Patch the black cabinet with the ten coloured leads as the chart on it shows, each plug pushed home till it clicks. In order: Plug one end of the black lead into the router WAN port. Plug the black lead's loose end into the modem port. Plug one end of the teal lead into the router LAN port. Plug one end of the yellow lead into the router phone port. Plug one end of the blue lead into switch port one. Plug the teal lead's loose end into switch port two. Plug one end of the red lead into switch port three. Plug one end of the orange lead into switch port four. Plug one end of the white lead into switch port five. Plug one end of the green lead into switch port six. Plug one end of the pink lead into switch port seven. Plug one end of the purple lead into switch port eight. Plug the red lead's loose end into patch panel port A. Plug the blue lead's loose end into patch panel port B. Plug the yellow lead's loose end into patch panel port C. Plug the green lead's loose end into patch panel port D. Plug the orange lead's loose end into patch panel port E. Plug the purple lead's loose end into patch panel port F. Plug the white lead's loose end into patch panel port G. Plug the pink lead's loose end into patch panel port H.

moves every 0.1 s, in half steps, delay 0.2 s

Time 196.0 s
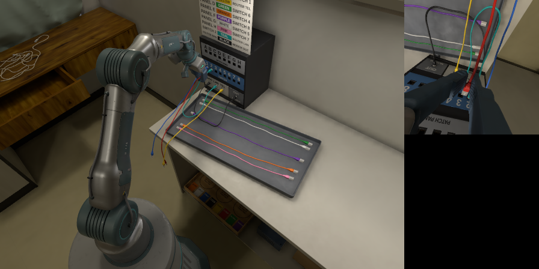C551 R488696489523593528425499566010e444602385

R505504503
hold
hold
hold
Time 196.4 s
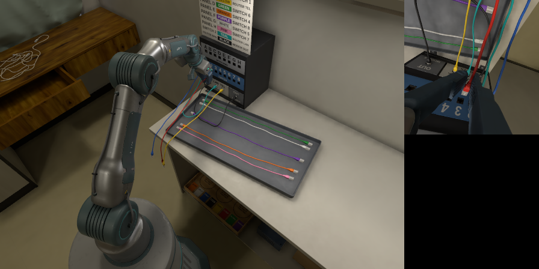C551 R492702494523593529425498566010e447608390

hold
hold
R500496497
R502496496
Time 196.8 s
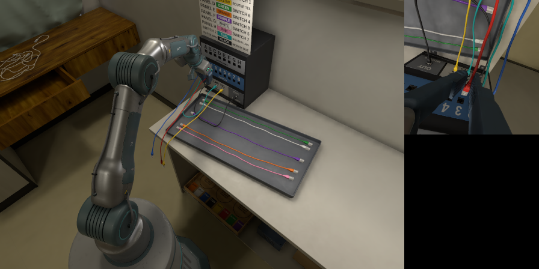C551 R492702494523593529425498566010e447608390

hold
hold
hold
R511498509
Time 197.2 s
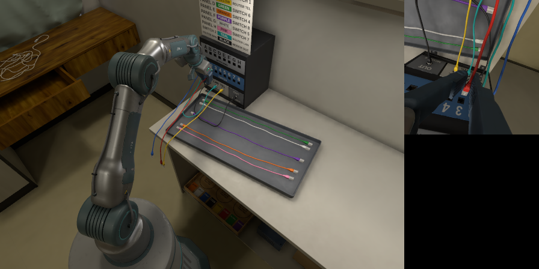C551 R492702493523593529425498566010e447608390

R523498520
R523498520
R516496512
R509494508
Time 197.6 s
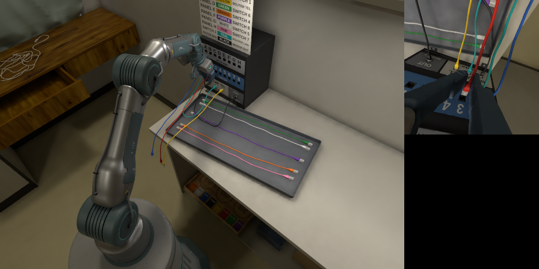C551 R495702496523593529425498566010e449610391

R508496506
R507498505
R507496505
R505496503
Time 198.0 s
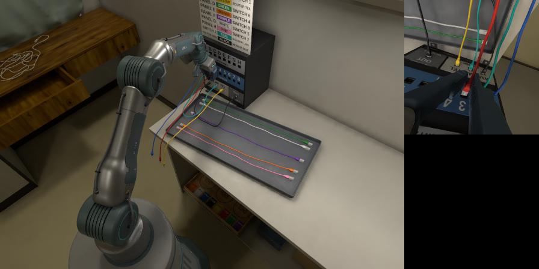C551 R497702498523593529425498566010e450613393

R507496505
hold
hold
hold
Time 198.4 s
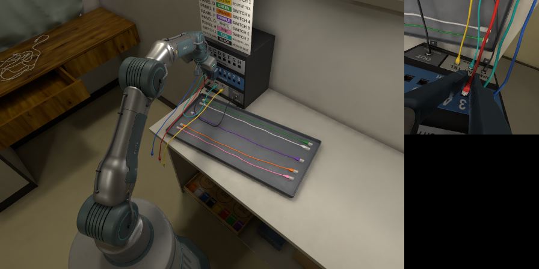C551 R498702500523593529425498566010e451615394

hold
R507496502
R511494506
R514494509
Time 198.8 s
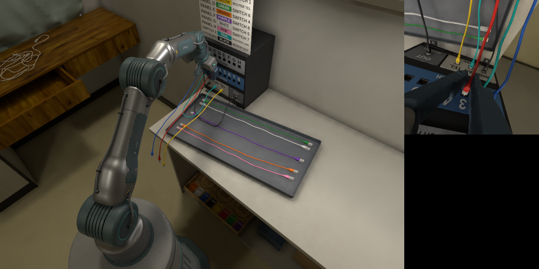C551 R498702500523593529425498566010e451615395

R515496511
R514496509
hold
hold
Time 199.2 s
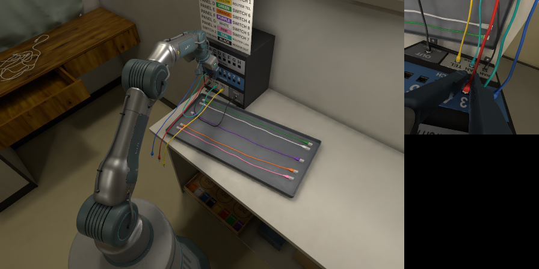C551 R500702501523593528425498566010e452618396

hold
R514494509
R516494512
hold
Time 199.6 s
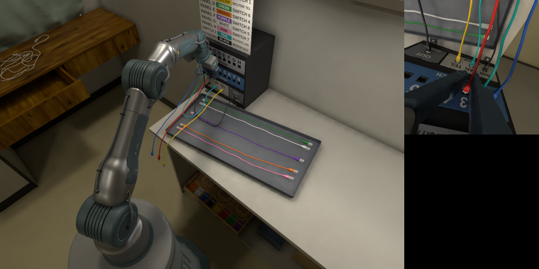C551 R500702501523593528425499566010e452618396

R515494511
R510494505
R503494497
R502494496
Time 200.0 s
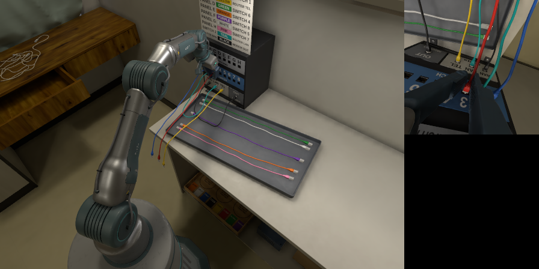C551 R500702501523593528425499567010e452619397

R502494496
R502494496
hold
R502494496500500500510
R502494496500500500506
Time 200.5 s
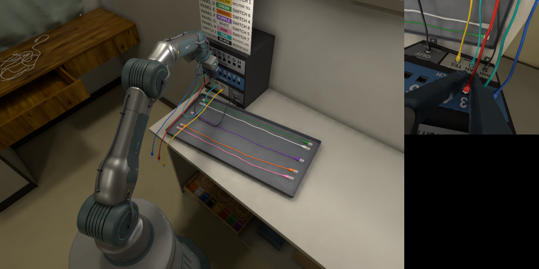C551 R500702501523593529425498566010e452617396

hold
hold
R500494494
R496484493
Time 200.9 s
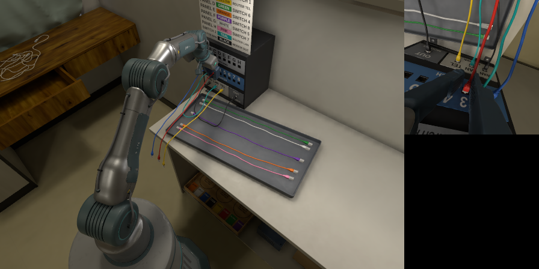C551 R500702501523593528425498566016e452617396

R494472490
R488450484
R486436472
R491436439497504500500
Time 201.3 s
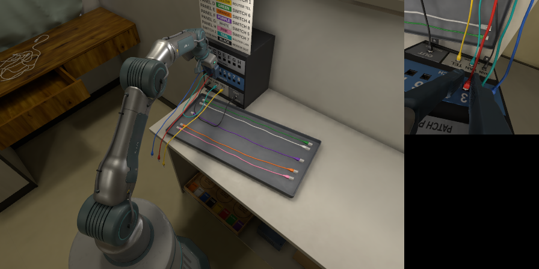C551 R499699500523593528425498566016e451616395

R503450407493510501500
R516466386490514504500
R529478382489516502500
R539488383489520500500
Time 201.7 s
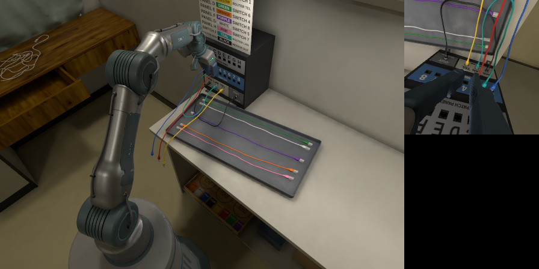C551 R498687486524594525428500569016e448603385

R547494385489524497500
R556502387490528496500
R565508390489532494500
R571514396489534492500
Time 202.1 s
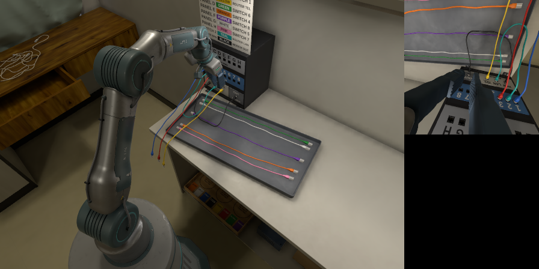C551 R506685462527595514439505579016e449593372

R573518399490536491500
R576522401490538489500
R578524403491538486500
R580528404492538483500
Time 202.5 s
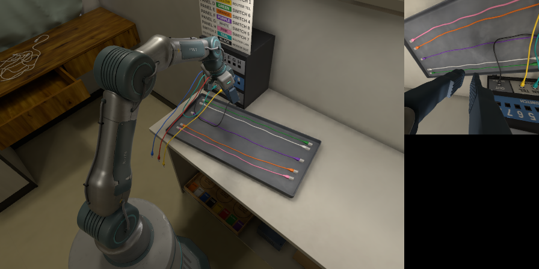C551 R521689441534594501461514591016e452590366

R580530406492538482500
R582534410494538479500
R583534413495538476500
R580536415494536475500
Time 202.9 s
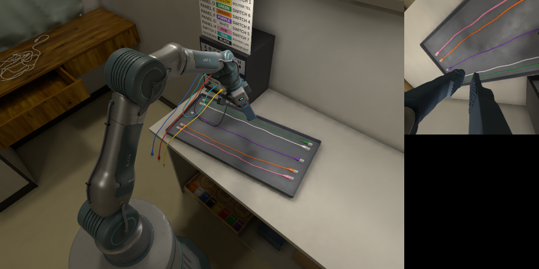C551 R538695421543589485489521597016e458591364

R576536418495536473500
R572536426498532470500
R566534434500528468500
R558534440502524470500
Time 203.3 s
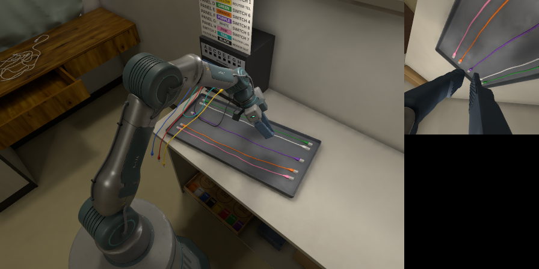C551 R554703404552580470519523595016e466595365

R550532448504522469500
R545534454507518470500
R540536460508516472500
R537538464509512472500
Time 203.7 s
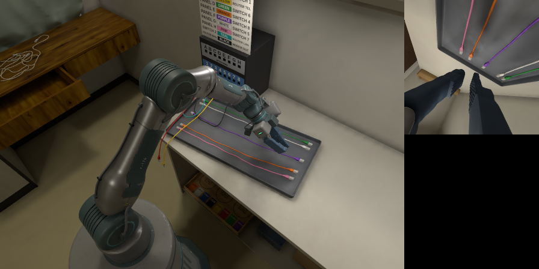C551 R566710392562569462539515591016e473601366

R533538469509510473500
R529538472512508473500
R526534476512506476500
R515522486509502485500
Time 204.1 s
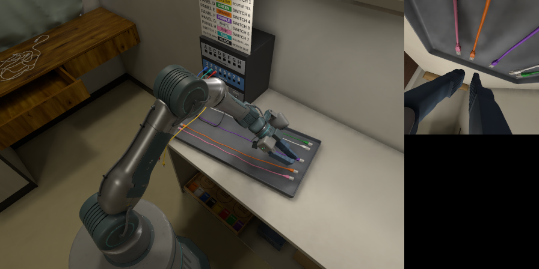C551 R574719384570559460549500587016e480607368

hold
R499498498
hold
hold
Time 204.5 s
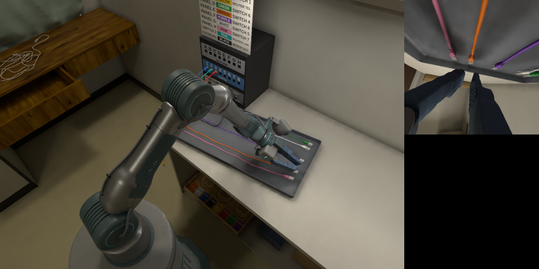C551 R577723382575554462550491586016e484612369

hold
hold
R497496500
hold
R497498500
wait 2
R500512497503494498500
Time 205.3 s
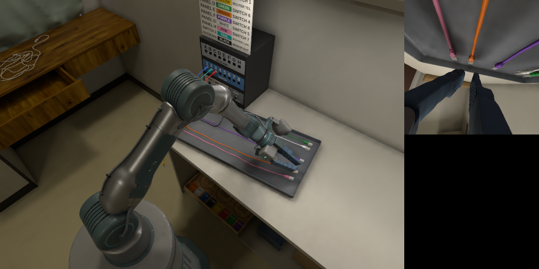C551 R577723382575554462550491586016e484612369

R499524496505490496500
R498526494506492498500
R498520497
R499516498502498499500
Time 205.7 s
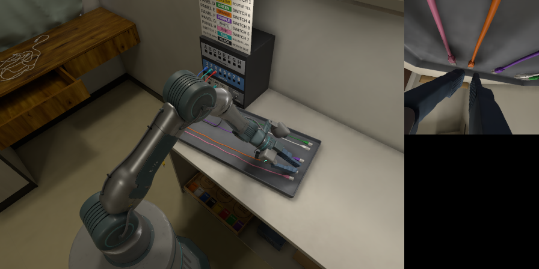C551 R577727381577554466546489588016e485612369

R498512501
R499504498506500495500
R498502497513500494500
R496502495
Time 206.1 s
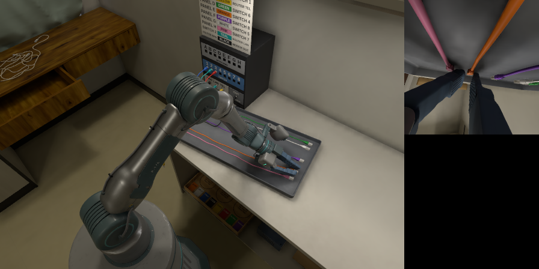C551 R577730381578554468545487588015e486614369

hold
R497502497501500499494
hold
hold
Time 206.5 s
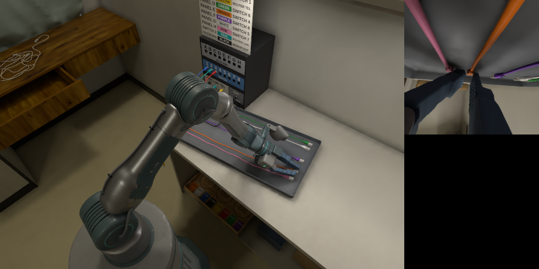C551 R577730381579554471545481588015e486614368

hold
R499496499
R499488499500500500497
R499478499
R499468499
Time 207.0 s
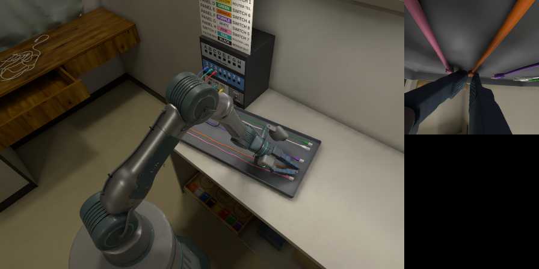C551 R577730381580553471544481587010e486614368

R499472499
R499484499
hold
hold
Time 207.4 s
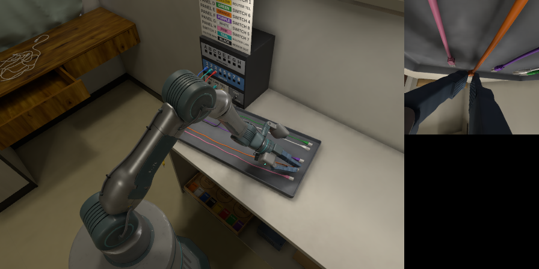C551 R577725381580553471544480587009e484610367

R519486488
R541478474499502501500
R557484464499506501500
R560494464500508500500
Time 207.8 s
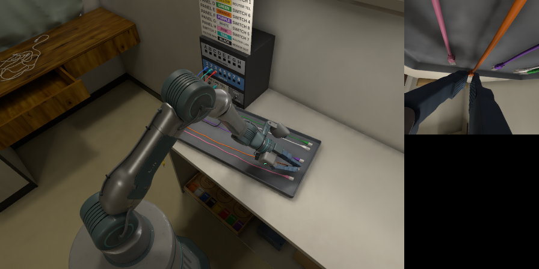C551 R578724380580553471544481588009e484610366

R553500468501506499500
R542500474501506499500
R528506483
R515510490500500500509
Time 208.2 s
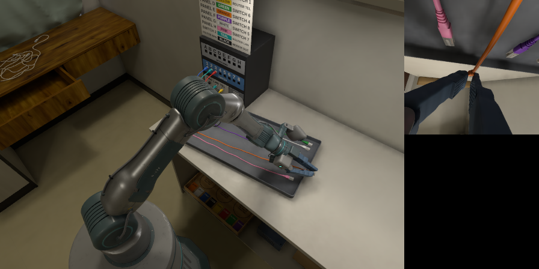C551 R591723373578554468549481585009e490613361

R504506496
hold
hold
R497498500
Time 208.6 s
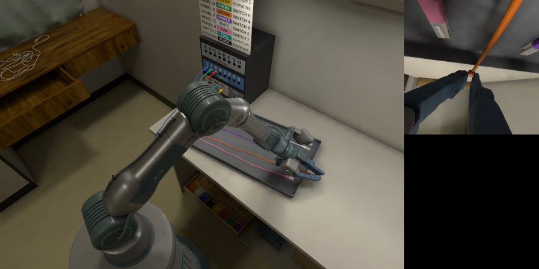C551 R595725370577554467550481585015e493615360

R497502500496504507500
R494504500493506519500
R492506503495508523500
R490504504498506524500
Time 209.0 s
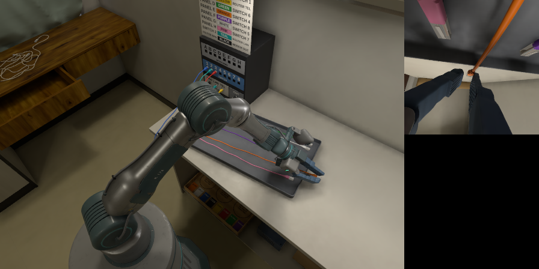C551 R595725370576555465551483584018e493616361

R490506504500504527500
R491506502502502527500
R491508505505502526500
R491506504507500527500
